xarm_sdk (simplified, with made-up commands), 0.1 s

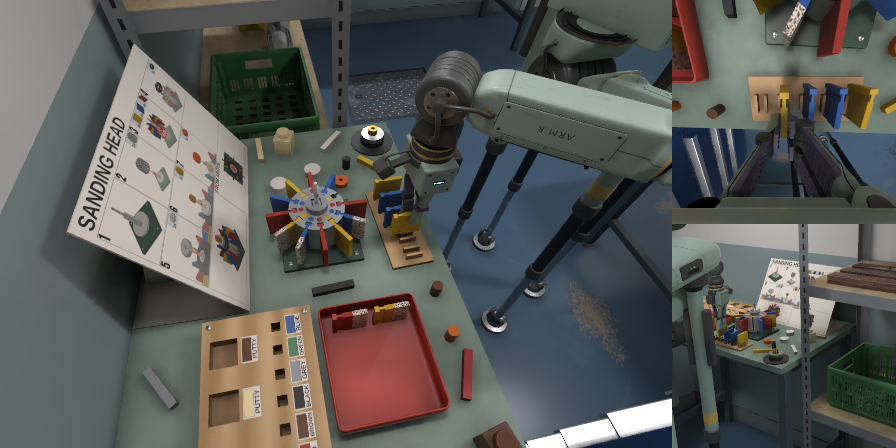R 593 20 883, 0 0 -100, -36 -93 0, 7. Base. Camera 939 286 1392, -34 -51 -79, -83 56 0
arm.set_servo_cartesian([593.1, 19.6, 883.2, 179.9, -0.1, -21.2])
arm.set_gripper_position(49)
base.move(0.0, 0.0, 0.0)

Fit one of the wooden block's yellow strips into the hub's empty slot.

arm.set_servo_cartesian([599.0, 8.4, 928.2, 179.9, -0.1, -18.7])
arm.set_gripper_position(1)
base.move(-0.1, 0.0, 0.0)
